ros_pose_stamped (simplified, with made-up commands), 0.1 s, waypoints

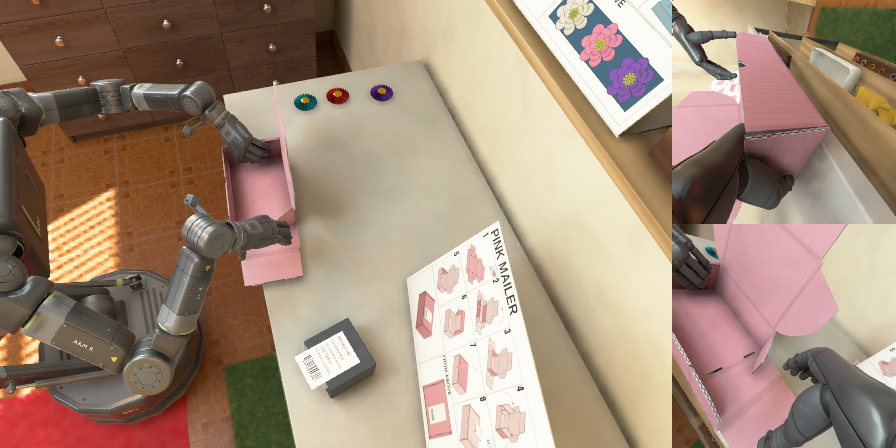R 550 -202 893, 3 7 -100, 96 28 5, 91, tips 15 -6 124, 21 100 126, 4 100 125, -13 100 122, -27 97 106. L 630 119 823, 70 -3 -71, 5 100 0, 4, tips 14 -39 122, 21 -57 124, 3 -58 124, -13 -60 121, -28 -60 109. Base. Camera 514 -781 1878, 19 49 -85, 94 -35 1
right_pose: {position: {x: 0.5503, y: -0.2019, z: 0.8926}, orientation: {x: -0.597, y: -0.801, z: -0.035, w: 0.009}}
right_gripper: {position: 0.0914}
right_thumb: {thumb_x: 0.0149, thumb_y: -0.0064, thumb_z: 0.1243}
right_index: {index_x: 0.0212, index_y: 0.1003, index_z: 0.1257}
right_middle: {middle_x: 0.0039, middle_y: 0.0996, middle_z: 0.1252}
right_ring: {ring_x: -0.0127, ring_y: 0.1005, ring_z: 0.1218}
right_little: {little_x: -0.0270, little_y: 0.0965, little_z: 0.1062}
left_pose: {position: {x: 0.6303, y: 0.1191, z: 0.8235}, orientation: {x: 0.021, y: 0.925, z: -0.009, w: 0.379}}
left_gripper: {position: 0.0039}
left_thumb: {thumb_x: 0.0138, thumb_y: -0.0387, thumb_z: 0.1224}
left_index: {index_x: 0.0209, index_y: -0.0567, index_z: 0.1239}
left_middle: {middle_x: 0.0035, middle_y: -0.0585, middle_z: 0.1241}
left_ring: {ring_x: -0.0128, ring_y: -0.0597, ring_z: 0.1208}
left_little: {little_x: -0.0279, little_y: -0.0597, little_z: 0.1085}
base: {forward: 0.0000, left: 0.0000, turn_left: 0.000}

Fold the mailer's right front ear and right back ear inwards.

right_pose: {position: {x: 0.5417, y: -0.2066, z: 0.8824}, orientation: {x: -0.632, y: -0.773, z: -0.046, w: 0.025}}
right_gripper: {position: 0.0918}
right_thumb: {thumb_x: 0.0152, thumb_y: -0.0074, thumb_z: 0.1248}
right_index: {index_x: 0.0205, index_y: 0.1009, index_z: 0.1253}
right_middle: {middle_x: 0.0039, middle_y: 0.0998, middle_z: 0.1252}
right_ring: {ring_x: -0.0127, ring_y: 0.1007, ring_z: 0.1218}
right_little: {little_x: -0.0280, little_y: 0.0997, little_z: 0.1046}
left_pose: {position: {x: 0.6315, y: 0.1209, z: 0.8021}, orientation: {x: 0.025, y: 0.924, z: -0.009, w: 0.381}}
left_gripper: {position: 0.0000}
left_thumb: {thumb_x: 0.0192, thumb_y: -0.0667, thumb_z: 0.1089}
left_index: {index_x: 0.0202, index_y: -0.0432, index_z: 0.1184}
left_middle: {middle_x: 0.0041, middle_y: -0.0520, middle_z: 0.1216}
left_ring: {ring_x: -0.0125, ring_y: -0.0569, ring_z: 0.1199}
left_little: {little_x: -0.0277, little_y: -0.0591, little_z: 0.1084}
base: {forward: -0.0001, left: 0.0000, turn_left: 0.001}
